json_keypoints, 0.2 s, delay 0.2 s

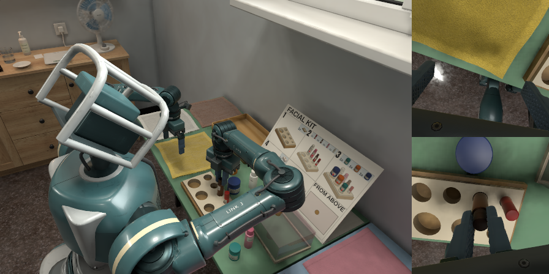R 406 14 100, -1 1 -100, 21 -98 -1, 17. L 360 265 126, 0 0 -100, 0 -100 0, 110. Base. Camera -69 -556 823, 47 66 -59, 82 -58 1
{"right": {"points": [407.1, 13.5, 219.5, 402.6, 32.3, 99.7, 410.3, -3.9, 99.4]}, "left": {"points": [360.3, 265.4, 246.1, 360.4, 200.4, 126.1, 360.2, 330.4, 126.0]}, "base": [0.0, 0.0, 0.000]}

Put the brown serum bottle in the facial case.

{"right": {"points": [407.2, 13.3, 212.2, 402.9, 30.7, 92.3, 410.0, -2.8, 92.1]}, "base": [-0.1, 0.0, 0.000]}
